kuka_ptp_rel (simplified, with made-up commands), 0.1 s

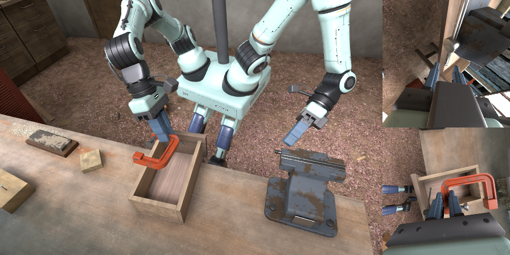R joints -37 45 2 56 -7 69 106, 425 165 177, 5 37 -93, 93 32 18, 17. L joints -29 -3 -105 135 72 61 -42, 177 420 70, 79 -23 -57, 61 20 77, 35. Torso joints 274. Camera 672 487 589, -52 -48 -71, -61 79 -9

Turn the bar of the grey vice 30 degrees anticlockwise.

R: PTP_REL {A1 0.07, A2 0.09, A3 0.01, A4 -0.16, A5 0.03, A6 0.08, A7 -0.07}
R: GRIP(0.0)
L: PTP_REL {A1 -0.01, A2 0.13, A3 0.04, A4 0.02, A5 0.12, A6 0.02, A7 0.00}
L: GRIP(35.3)
